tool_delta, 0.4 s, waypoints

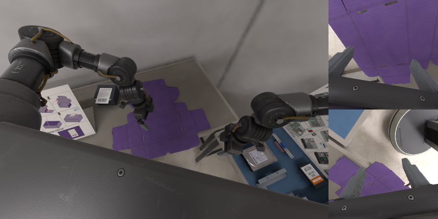R 254 610 171, -14 99 3, -23 -1 -97, 71. L -69 611 309, 25 97 -6, 24 0 97, 110. Base. Camera 1550, 0 86 50, 100 0 0

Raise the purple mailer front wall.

R500500501 L500500500500500499500 B511501625
